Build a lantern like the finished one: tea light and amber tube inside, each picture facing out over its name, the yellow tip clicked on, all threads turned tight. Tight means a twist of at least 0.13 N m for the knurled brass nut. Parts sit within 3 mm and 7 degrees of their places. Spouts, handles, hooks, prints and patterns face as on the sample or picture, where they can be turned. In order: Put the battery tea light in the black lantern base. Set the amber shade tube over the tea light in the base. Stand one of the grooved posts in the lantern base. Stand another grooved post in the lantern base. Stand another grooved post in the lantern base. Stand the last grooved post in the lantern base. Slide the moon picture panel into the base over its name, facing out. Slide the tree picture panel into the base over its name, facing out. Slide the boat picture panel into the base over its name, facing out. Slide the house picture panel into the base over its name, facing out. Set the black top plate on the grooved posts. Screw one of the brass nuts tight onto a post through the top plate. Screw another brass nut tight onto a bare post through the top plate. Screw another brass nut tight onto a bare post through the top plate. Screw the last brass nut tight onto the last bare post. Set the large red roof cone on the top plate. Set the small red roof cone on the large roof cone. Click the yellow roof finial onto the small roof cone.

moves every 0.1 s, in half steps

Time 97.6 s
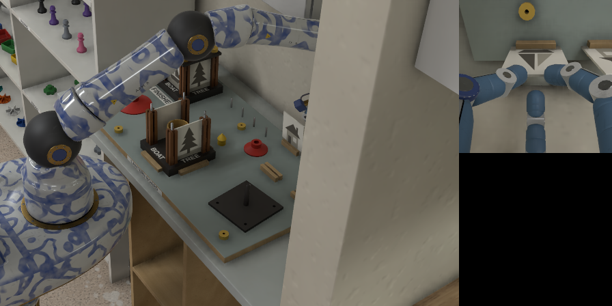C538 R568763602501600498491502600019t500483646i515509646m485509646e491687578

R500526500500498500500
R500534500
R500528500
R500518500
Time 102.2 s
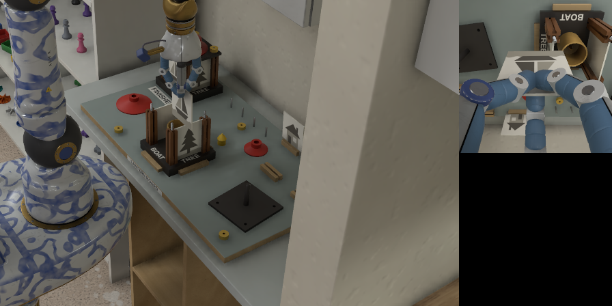C538 R484732598502600500490500600000t500493646i506503646m491505646e422649548

R438510572
R458524556
R478528533
R491524513
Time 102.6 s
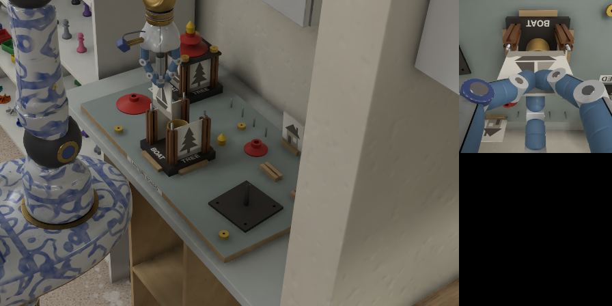C538 R474736609501600499490501600000t500493646i506503646m491505646e424648550

R499514502
hold
hold
hold
R500502500
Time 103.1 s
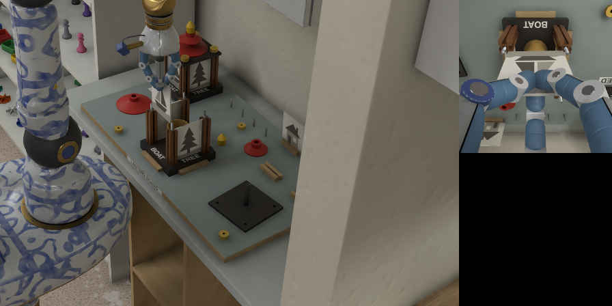C538 R474738610501600500490500600000t500493646i506503646m491505646e424648551

R500506500499502502500
R500510500
R503510499
R501510498500502500500
